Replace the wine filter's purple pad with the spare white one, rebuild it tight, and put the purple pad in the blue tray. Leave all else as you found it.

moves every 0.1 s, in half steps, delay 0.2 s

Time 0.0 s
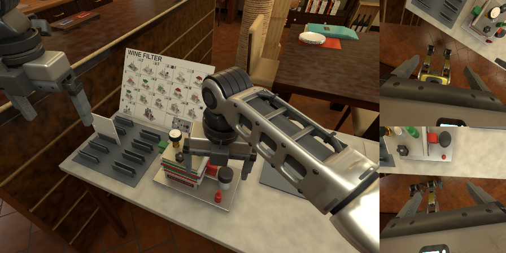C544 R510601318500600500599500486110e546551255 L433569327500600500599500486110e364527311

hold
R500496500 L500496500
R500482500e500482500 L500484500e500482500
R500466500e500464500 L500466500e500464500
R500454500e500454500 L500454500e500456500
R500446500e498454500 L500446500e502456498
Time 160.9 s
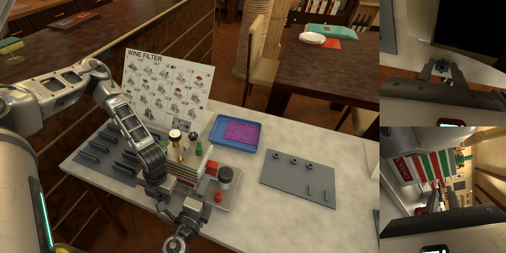C544 R509641340540500591501400500022e487633218 L471665336500600500592500461042e427578383

L500500500500500500470
hold
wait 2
L500472500500498500500
L502444502500496500500
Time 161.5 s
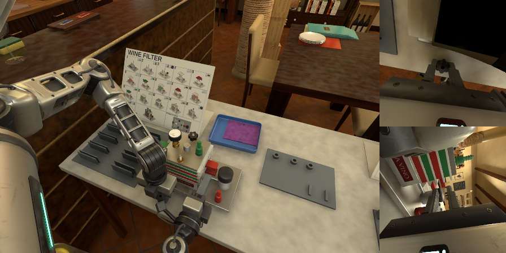C544 R509641340540500591501400500022e487633218 L471665336500600500592500461029e426578383

L512422506500482500500
L522410507498464500500e496458508
L530396513498446500500e496452508
L539388519498434500500e498452506
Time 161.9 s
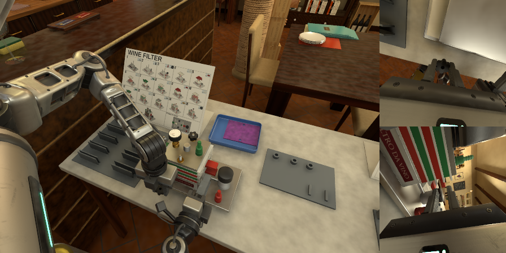C544 R509641340540500592501400500022e487633218 L473650337501600500597499474029e424571385

L543392524500430498500e502452504
L541404529500430500500e508456502
L537428535500436500500
L533456539500444500500
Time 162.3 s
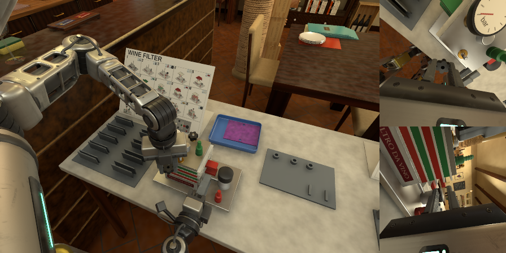C544 R509641340540500591501400500022e487633218 L482626342501600500597499525029e425561385

L525488535500456502500
L519508525500468502500
L510512514500482502500
hold
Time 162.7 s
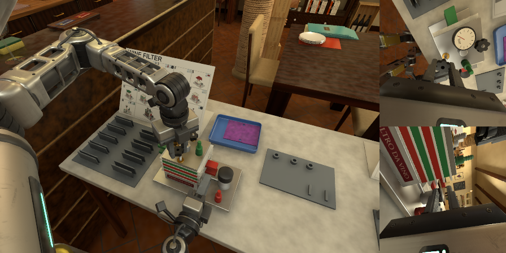C544 R509641340540500591501400500022e487633218 L488622349500600500583500557029e426559385

hold
hold
L498506502
L498512502
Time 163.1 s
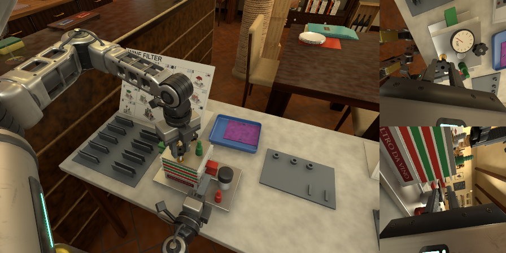C544 R509641340540500591501400500022e487633218 L488622350500600500581500559029e426559385

L498512502
L500510500
L500510500
L500510500
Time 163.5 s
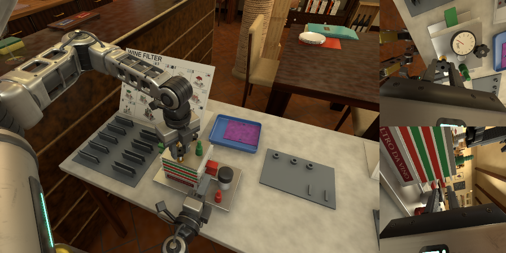C544 R509641340540500591501400500022e487633218 L488625350500600500581500559029e426561385

L500508500
L500504500502500500500
hold
hold
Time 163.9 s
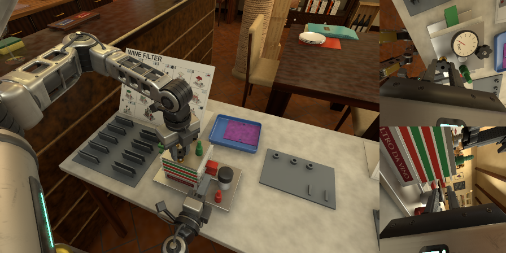C544 R509641340540500591501400500022e487633218 L488626350500600500581500559029e426561385

L500508500
L500516500
L500516500
L500510500500508500500
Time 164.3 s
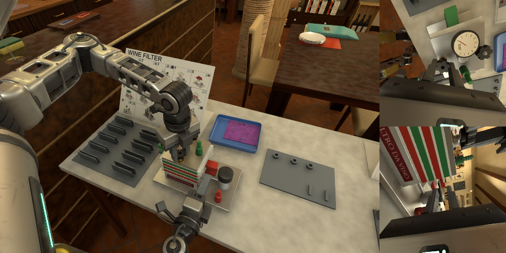C544 R509641340540500591501400500022e487633218 L488628350500600501581499558029e426562385

L500506500500546500500
L500504500500586500500e502494500
L500504500500604500500
L500504500500608500500
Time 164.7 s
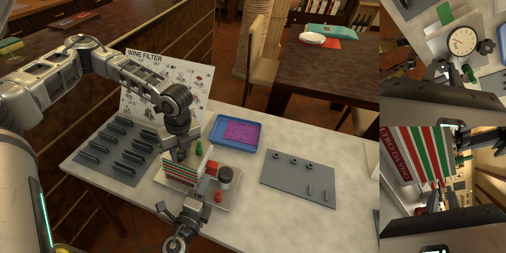C544 R509641340540500591501400500022e487633218 L488629350500600500596500529029e426562385

L500504500500608500500e502494500
L500504500500608500500
L500504500500610500500
L500504500500610500500
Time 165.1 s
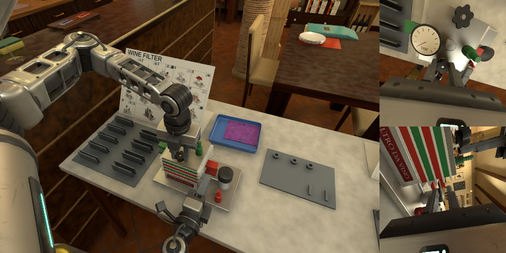C544 R509641340540500591501400500022e487634218 L488629350500600500587500452029e426561385

L500504500502608500500e504494500
L500504500502608500500
L500504500502610500500
L500504500502610500500
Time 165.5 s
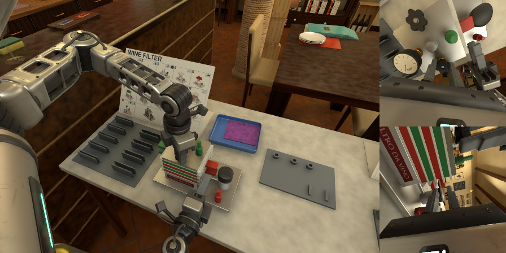C544 R509641340540500591501400500022e487633218 L488629350501600500525500403029e426560385

L500504500502608500500e504494498
L500504500502608500500
L500504500502610500500
L500504500502610500500
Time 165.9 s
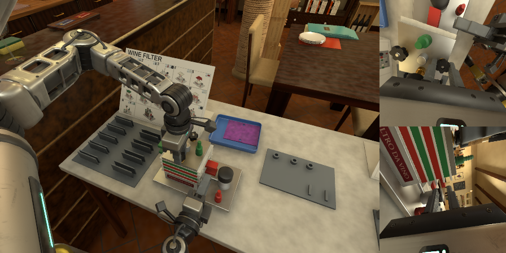C544 R509641340540500591501400500022e487633218 L488629350500600500447500415029e427559385

L500504500502608500500e506494498
L500504500502608500500
L500504500502610500500
L500504500502610500500
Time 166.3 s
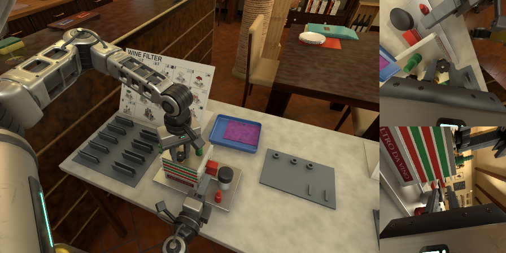C544 R509641340540500591501400500022e487633218 L488629350500600500402500479029e427559385

L500504500502610500500e500498500
L500504500500608500500
L500504500500608500500e500494500
L498504500500610500500
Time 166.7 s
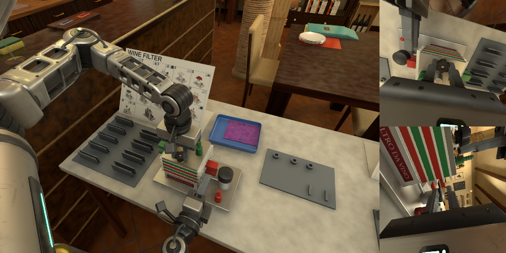C544 R509641340540500591501400500022e487634218 L488629350500600500418500557029e427559385

L498504500500610500500
L498504500500608500500e500496500
L498504500500608500500
L498504500500602500500
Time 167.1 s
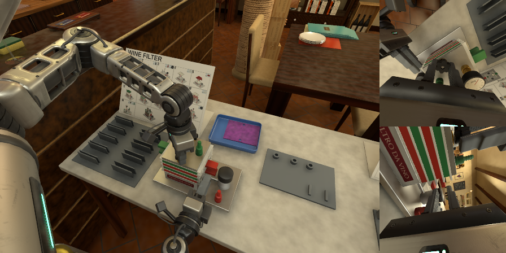C544 R509641340540500591501400500022e487634218 L488629350500600500484500599029e427557385

L498504500500564500500
L498504500500524500500
hold
hold
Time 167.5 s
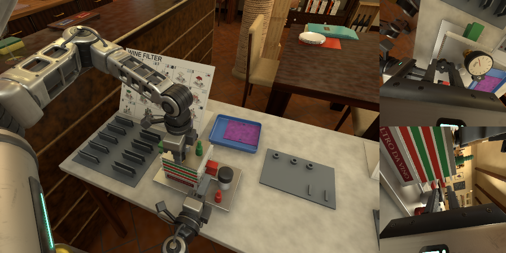C544 R509641340540500591501400500022e487633218 L488629350500600500532500595029e427557385

L498504500500500500511
hold
hold
hold
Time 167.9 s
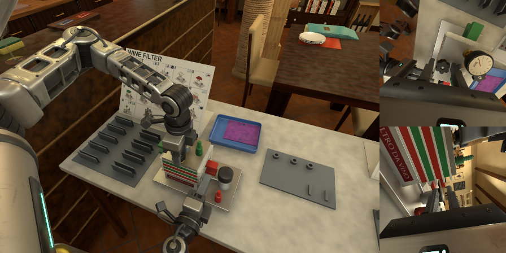C544 R509641340540500591501400500022e487633218 L488630350500600500532500595040e427558385

L500500500500494500500
L500500500500456500500
L500500500500414500500e500498500
L500500500500394500500
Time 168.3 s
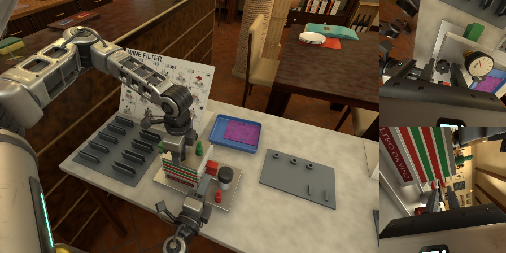C544 R509641340540500591501400500022e487633218 L488630350500600500519500598040e427558385

L502500500500390500500
L500500500500390500500e500500500
L500500500500390498500
L500500500500392498500
